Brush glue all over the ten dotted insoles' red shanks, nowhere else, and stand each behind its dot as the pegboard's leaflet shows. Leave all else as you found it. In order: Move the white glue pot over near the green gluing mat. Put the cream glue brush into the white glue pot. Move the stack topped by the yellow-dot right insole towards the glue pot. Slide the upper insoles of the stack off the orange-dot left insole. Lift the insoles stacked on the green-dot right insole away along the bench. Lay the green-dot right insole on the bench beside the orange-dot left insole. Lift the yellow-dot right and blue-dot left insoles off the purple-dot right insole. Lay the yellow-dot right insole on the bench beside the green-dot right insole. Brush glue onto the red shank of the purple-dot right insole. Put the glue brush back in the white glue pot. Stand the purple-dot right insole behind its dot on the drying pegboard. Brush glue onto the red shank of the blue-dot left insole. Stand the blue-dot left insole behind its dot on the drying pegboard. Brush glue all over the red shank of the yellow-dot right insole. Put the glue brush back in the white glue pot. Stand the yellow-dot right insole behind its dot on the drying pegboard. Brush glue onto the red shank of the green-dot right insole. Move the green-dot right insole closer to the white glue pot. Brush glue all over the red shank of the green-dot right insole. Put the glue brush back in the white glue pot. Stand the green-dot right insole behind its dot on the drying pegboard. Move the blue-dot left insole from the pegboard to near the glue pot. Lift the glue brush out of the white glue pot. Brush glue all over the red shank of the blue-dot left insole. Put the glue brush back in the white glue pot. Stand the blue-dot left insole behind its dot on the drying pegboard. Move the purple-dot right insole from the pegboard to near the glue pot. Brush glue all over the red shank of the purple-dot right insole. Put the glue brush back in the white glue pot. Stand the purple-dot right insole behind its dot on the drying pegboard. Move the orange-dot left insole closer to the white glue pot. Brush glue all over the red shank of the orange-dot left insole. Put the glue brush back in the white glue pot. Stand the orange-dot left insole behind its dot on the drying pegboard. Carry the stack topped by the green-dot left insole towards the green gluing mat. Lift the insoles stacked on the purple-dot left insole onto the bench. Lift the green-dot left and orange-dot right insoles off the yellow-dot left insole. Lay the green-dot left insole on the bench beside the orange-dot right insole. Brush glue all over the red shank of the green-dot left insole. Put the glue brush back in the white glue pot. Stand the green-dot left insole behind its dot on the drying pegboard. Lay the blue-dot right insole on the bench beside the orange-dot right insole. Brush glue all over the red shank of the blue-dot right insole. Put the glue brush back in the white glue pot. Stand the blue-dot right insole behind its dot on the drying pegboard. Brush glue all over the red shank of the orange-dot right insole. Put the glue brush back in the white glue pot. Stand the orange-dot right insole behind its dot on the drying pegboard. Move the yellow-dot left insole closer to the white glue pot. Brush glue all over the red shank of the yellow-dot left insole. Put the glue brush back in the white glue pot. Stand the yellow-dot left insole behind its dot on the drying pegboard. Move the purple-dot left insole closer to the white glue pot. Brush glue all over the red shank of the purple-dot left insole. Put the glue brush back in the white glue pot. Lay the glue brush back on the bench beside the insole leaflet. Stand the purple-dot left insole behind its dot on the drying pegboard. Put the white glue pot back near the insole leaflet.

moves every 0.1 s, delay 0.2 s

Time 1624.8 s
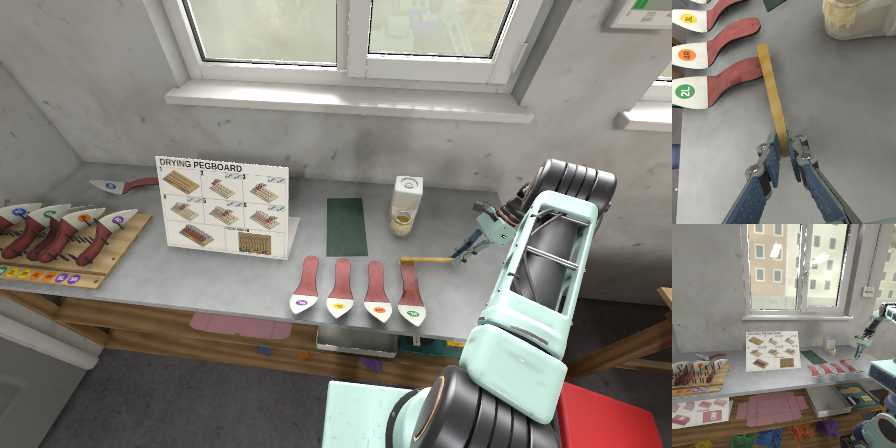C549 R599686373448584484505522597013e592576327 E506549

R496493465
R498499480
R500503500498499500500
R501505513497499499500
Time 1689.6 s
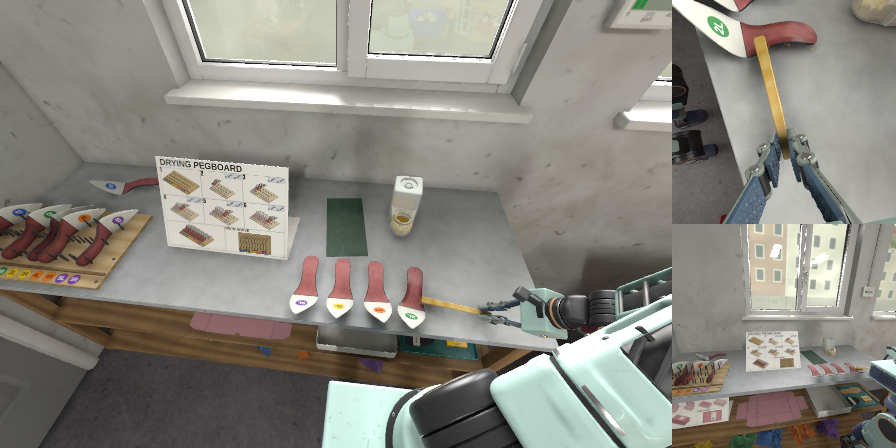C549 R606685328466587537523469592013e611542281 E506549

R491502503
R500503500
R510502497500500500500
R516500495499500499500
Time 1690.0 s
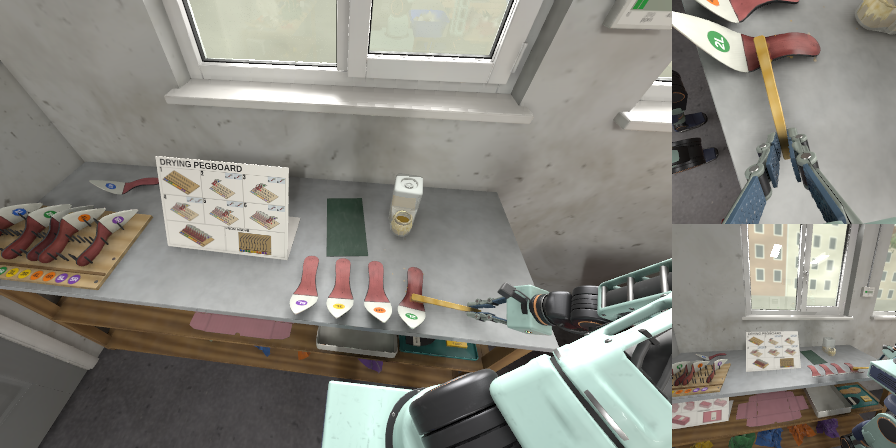C549 R600686330467587537523469592013e611540280 E506549

R518500495
R515500496
R501498500500500499500
R487496504
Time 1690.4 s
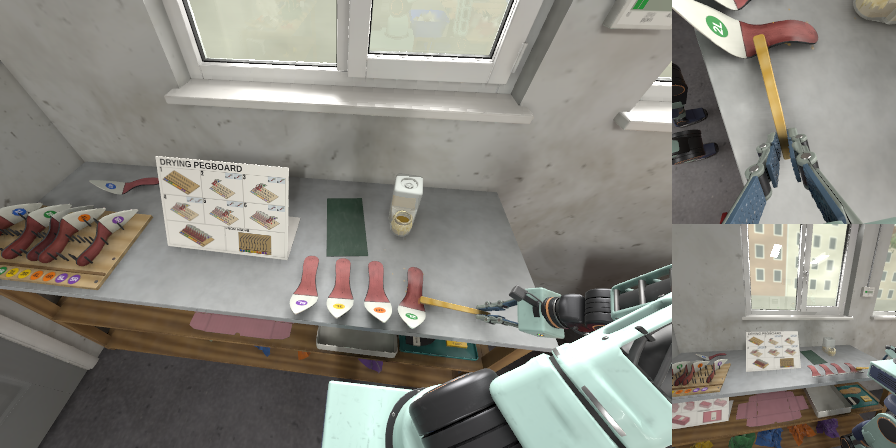C549 R607686328468587536523470593013e611541281 E506549

R480498505
R482501505
R491502503
R500502500
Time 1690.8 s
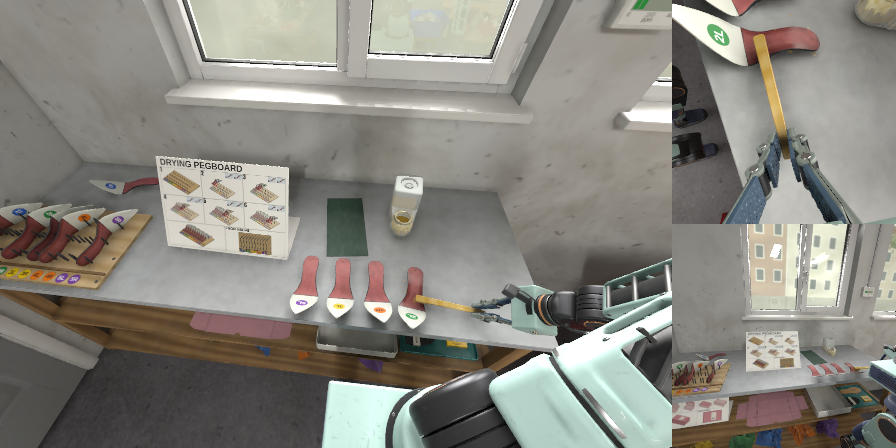C549 R603685329469588536522470593013e610540280 E506549

R509501497500500500500
R515501495
R517501493500501499500
R515499497498501499500
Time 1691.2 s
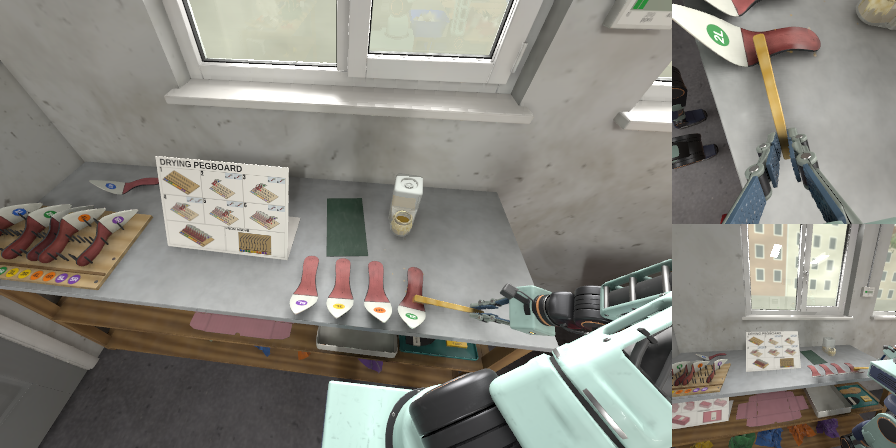C549 R603686329469588536522470593013e611540280 E506549

R506490518491500502500e481493531
R496483540483500505500e464493558
R492488548475500506500e460506572
R493496546471500507500e466527572
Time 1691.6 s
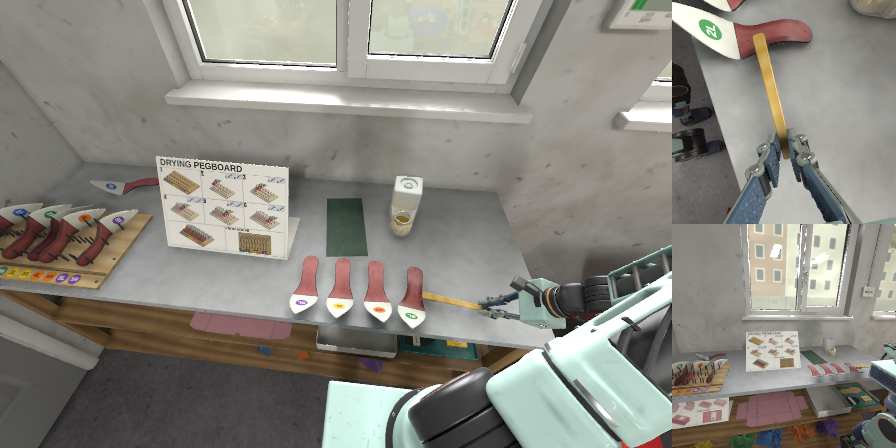C549 R607683333467590529524478595013e608540285 E506549

R495505544475500506500e476540561
R493511544483500503500e485544546
R487510530491500501500
R482504512
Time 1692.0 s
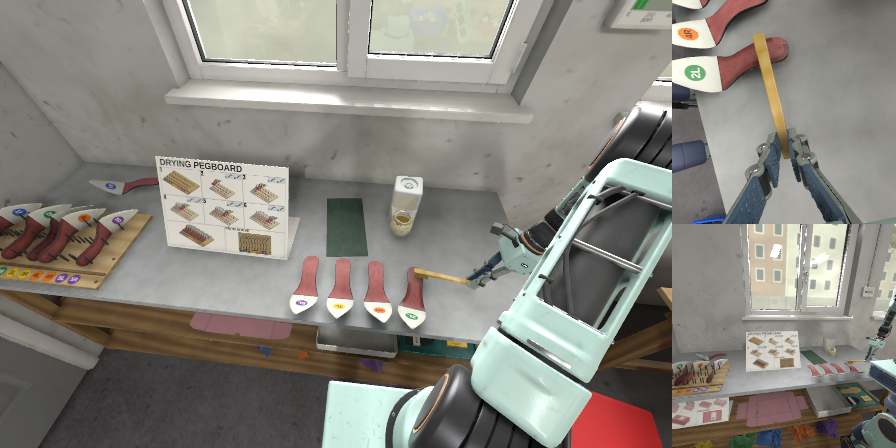C549 R604683353459591494523517596013e593549314 E506549

R487501502
R497501500
R507501499
R515501496500500500500
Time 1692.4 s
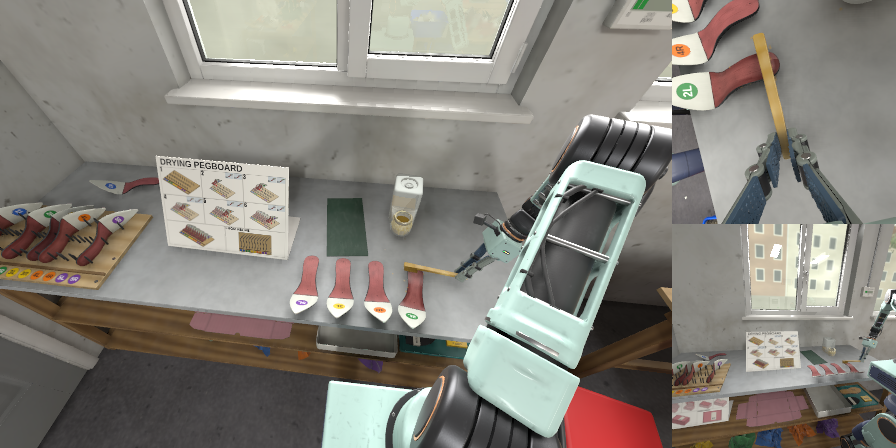C549 R599685358459591489523522595013e589555322 E506549

R518500495
R518500494500500499500
R507499498
R491497502
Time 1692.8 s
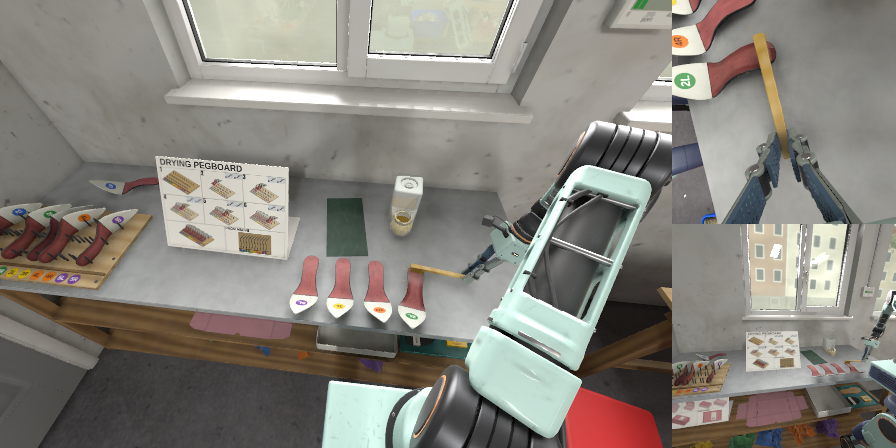C549 R604685357459590490523522595013e591557321 E506549

R480497506
R479500506
R488502503
R497502501500499500500
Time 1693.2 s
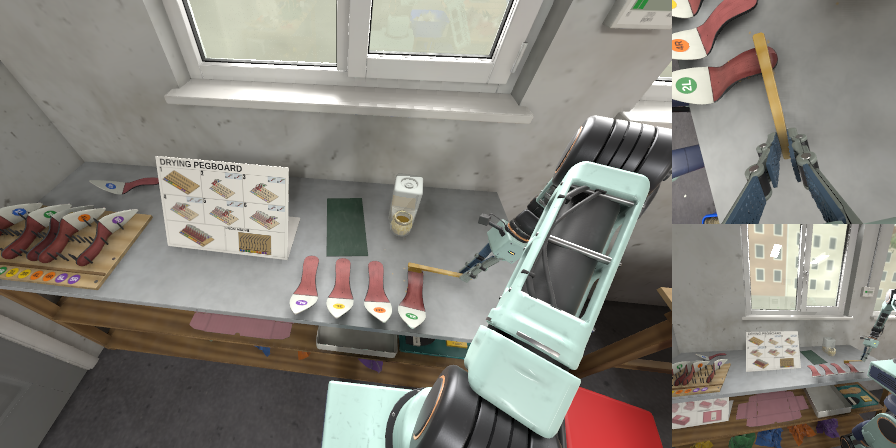C549 R601684358460591489524521595013e590555321 E506549

R507501498
R515501496
R519500495500500499500
R518500495
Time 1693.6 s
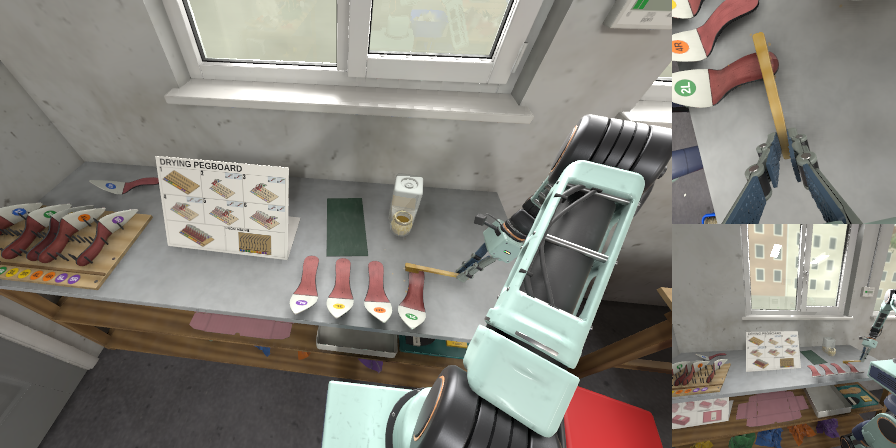C549 R601685358460591489523522595013e589555322 E506549

R506499498
R491497502
R480497506
R479500507
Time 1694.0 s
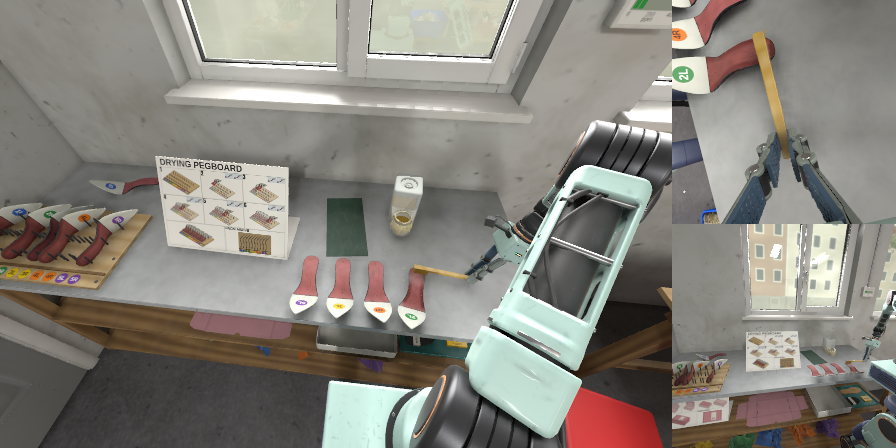C549 R605684357460591489523521595013e591557321 E506549

R487502503499500500500
R498502500
R508502498500500500500
R515501496500500499500
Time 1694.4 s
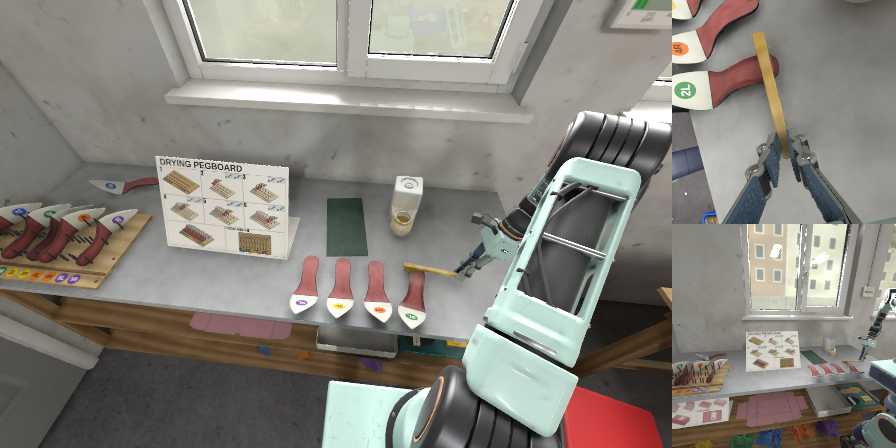C549 R599684358461591488523522595013e587554322 E506549

R519500495
R518500495500500499500
R505499498
R490496503
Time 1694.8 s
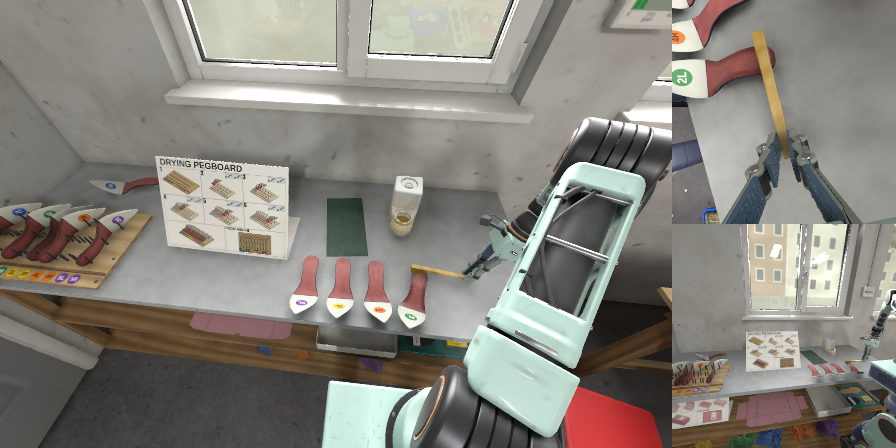C549 R605685357462592488523522595013e590556321 E506549

R481497506
R479500506
R487502503
R497502501500500500500
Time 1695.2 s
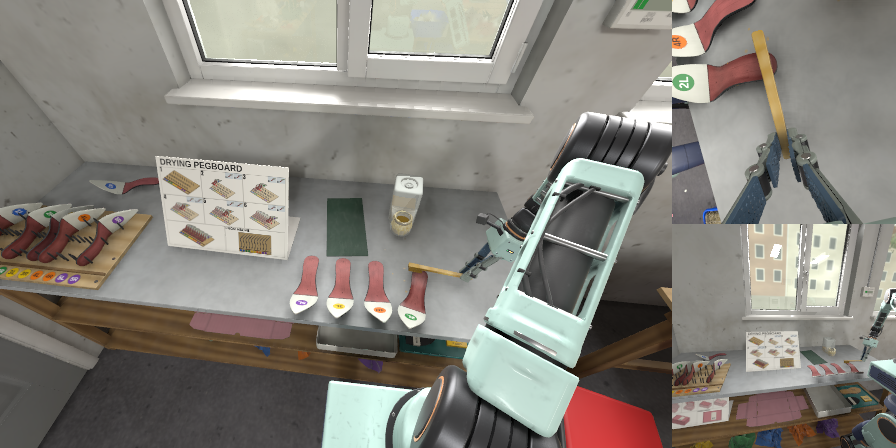C549 R601684358463592488523522595013e588555322 E506549

R508501498
R515501496500500499500
R518501496
R518501496
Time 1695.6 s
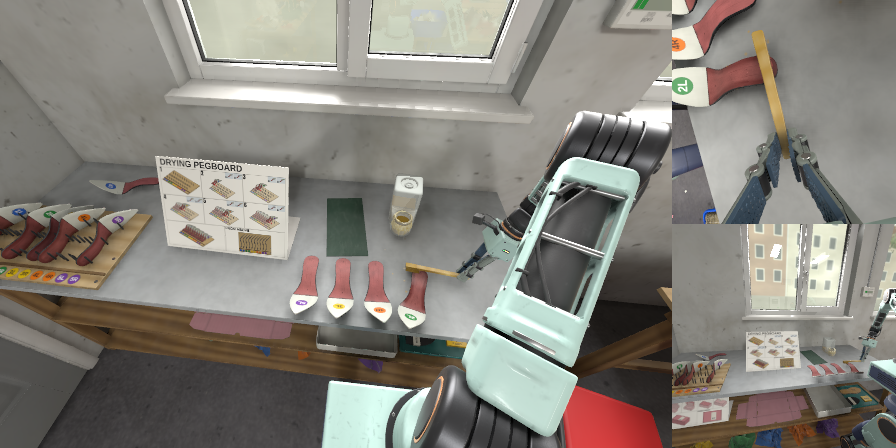C549 R601684358463592488523522595013e587554322 E506549

R508495488502500499500
R494487476506500498500
R486487469515500496500
R485495466523499494500
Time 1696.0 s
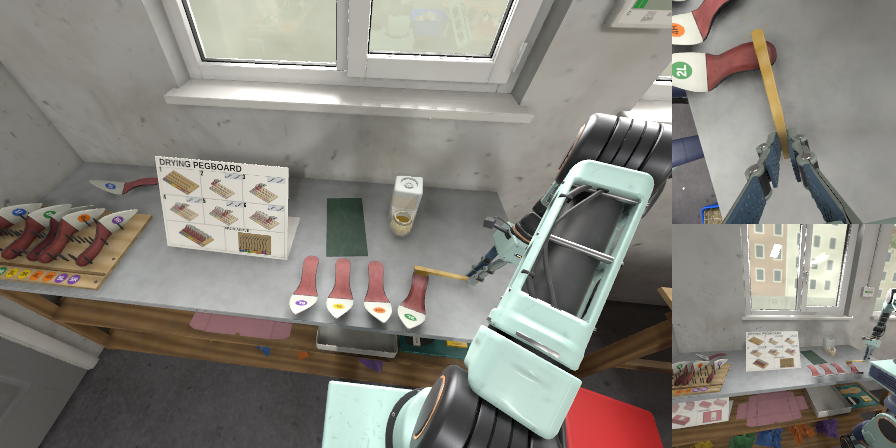C549 R606683353464593490524519595013e589554320 E506549

R491499475517500495500
R496499489506500498500
hold
R500501501
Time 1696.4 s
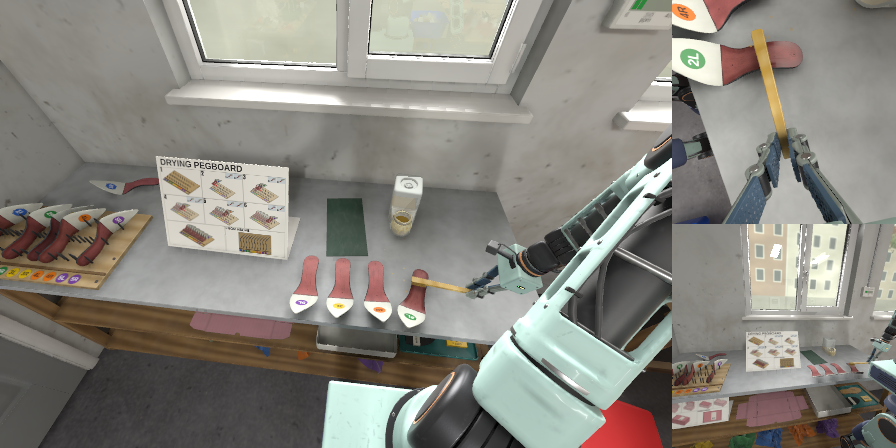C549 R601681342471595514524493597013e593537303 E506549

R501500500500500501500
R500500500
R500497500
R499490500
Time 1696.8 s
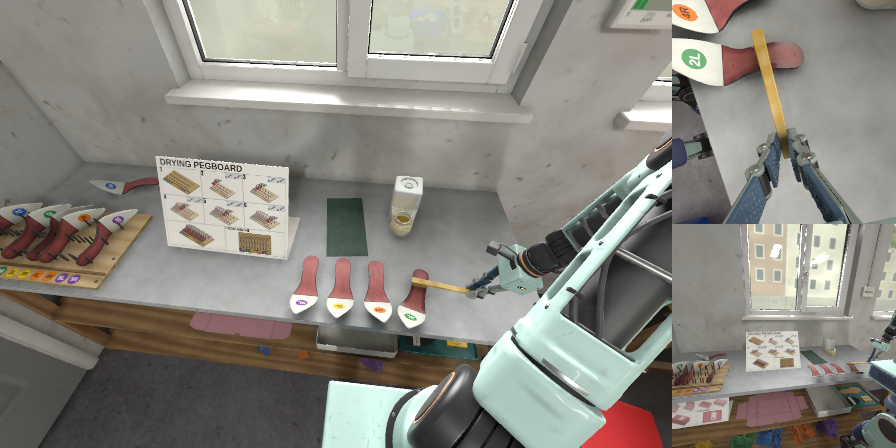C549 R601681342470595514524493597013e594537302 E506549

R497481505500499499500
R493474517499498497500
R489471528499496495500
R486470534498495495500
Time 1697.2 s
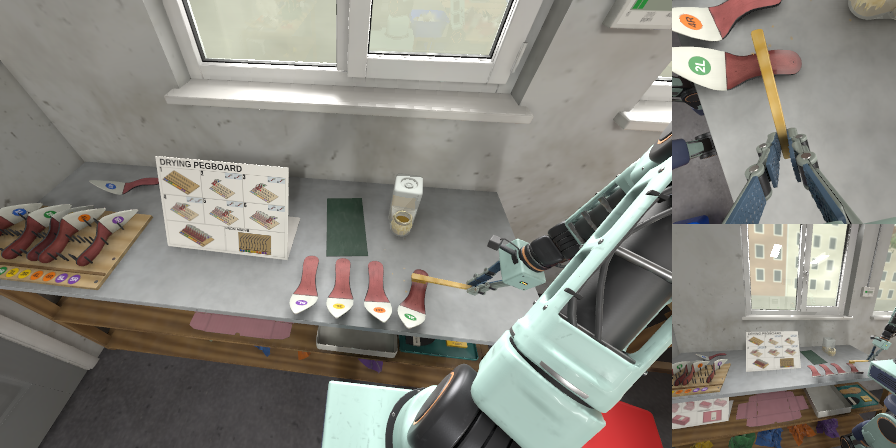C549 R600675344471595514523493597013e591534301 E506549

R485470536498495494500
R485471536499495494500
R485471536499495494500
R486471536498495494500
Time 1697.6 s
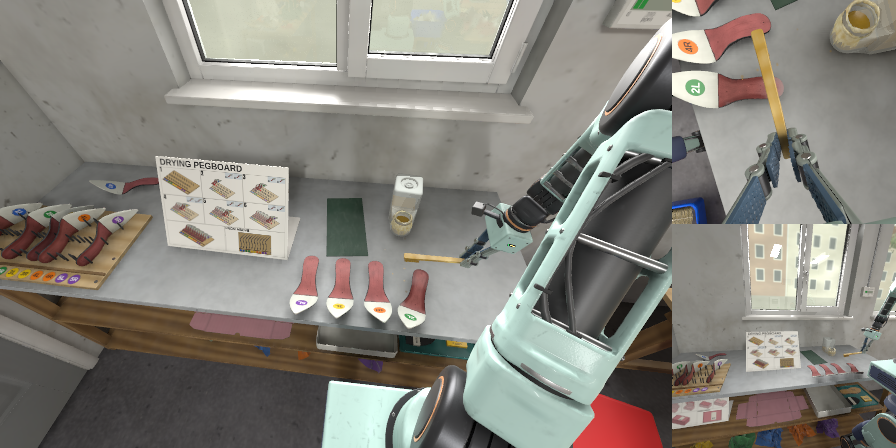C549 R595663357478597510516494599013e576527305 E506549

R485471537498494494500
R485472536498495494500
R485471536498495495500
R485471536498495495500
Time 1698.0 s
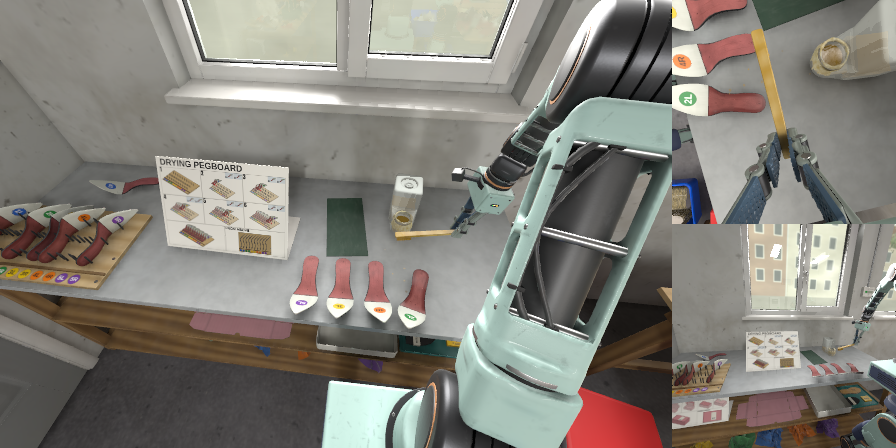C549 R588650372486599506507495600013e565525308 E506549

R485471536498495494500
R486472535499495494500
R488476531499495495500
R491482523499496497500
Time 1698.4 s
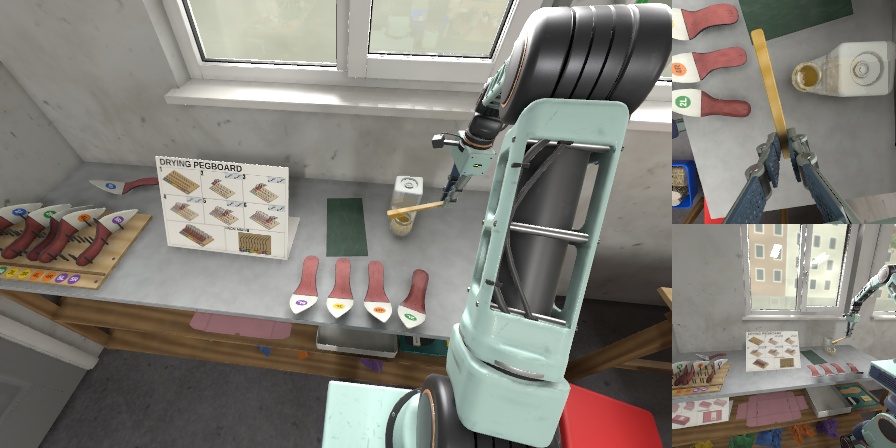C549 R580636390496600501498498600013e556528314 E506549

R494489514499498498500
hold
hold
R500500500
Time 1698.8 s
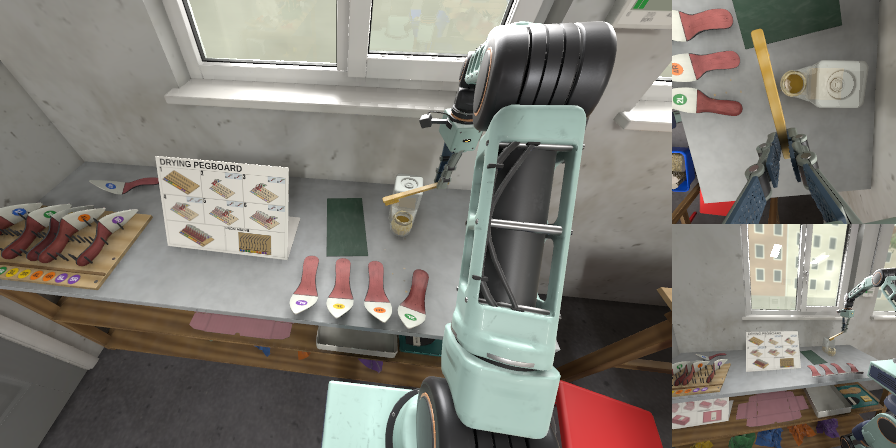C549 R577629399500600500493500600013e552532318 E506549

hold
R499500501500500499500
R499500503500500494500
R497500504501500489500
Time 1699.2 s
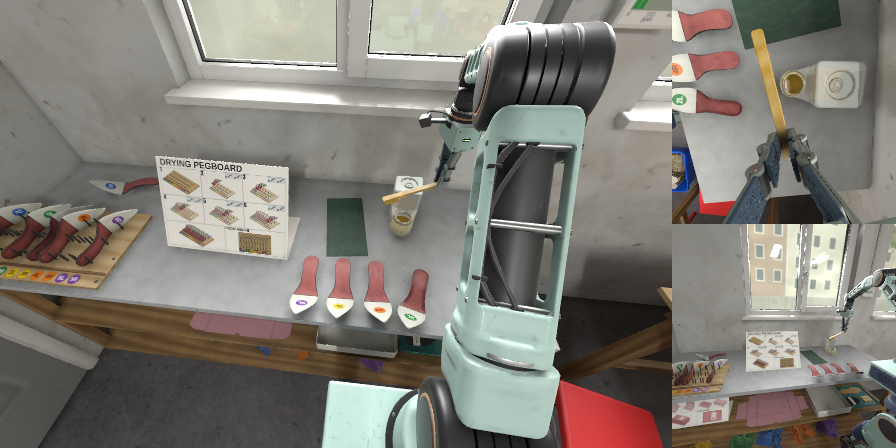C549 R577629399501600500493500600013e552532319 E506549

R496500505501500485500
R496499507501500482500
R495500507501500481500
R495499507501500481500
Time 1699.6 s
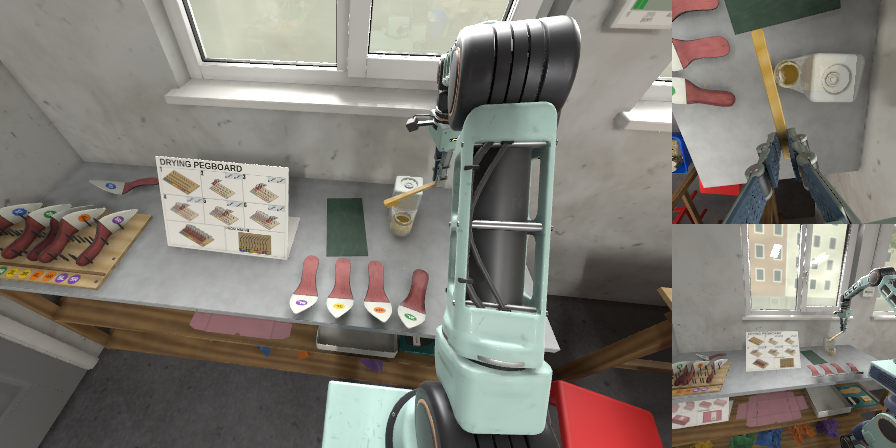C549 R576629401519598501493500600013e545531319 E506549

R495498507501500482500
R495499507501501482500
R495500507501501481500
R495499507501500481500
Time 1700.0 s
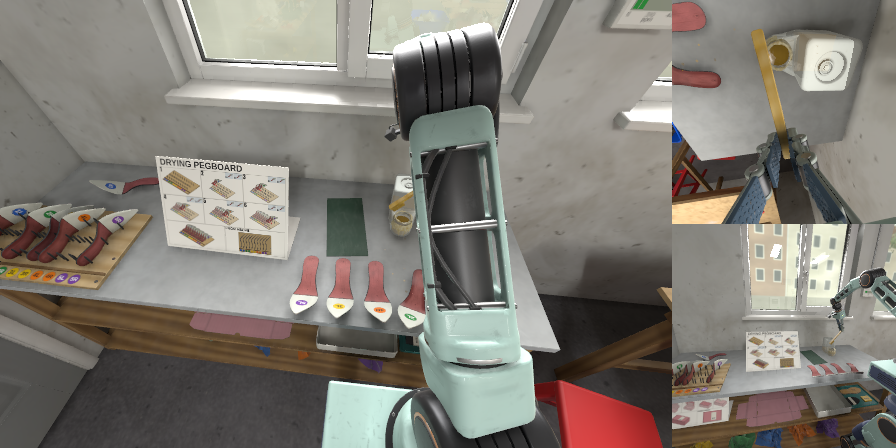C549 R574628404542591503493500600013e532534320 E506549

R495499507501500482500
R495500507501500482500
R495503507501500483500
R494509505501500487500e482522508
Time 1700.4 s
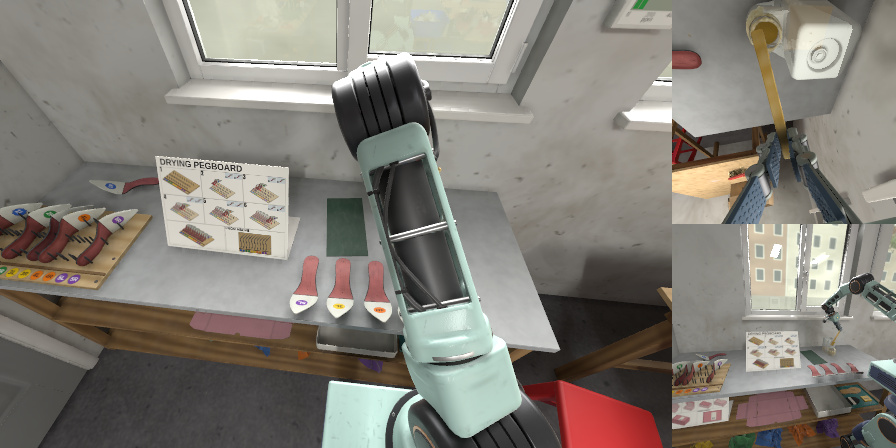C549 R572628407568574504494500600013e518541323 E506549

R495518502
R497523501
R499524500500500503500
R501524500500499505500
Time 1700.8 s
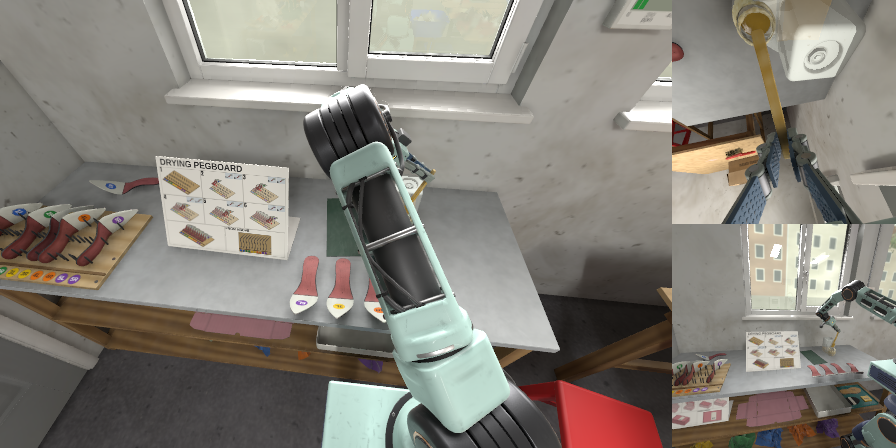C549 R569634409578562505494500600013e510551326 E506549

R503523500499499506500
R503521500499500507500
R505518500500500508500
R507514501500500508500
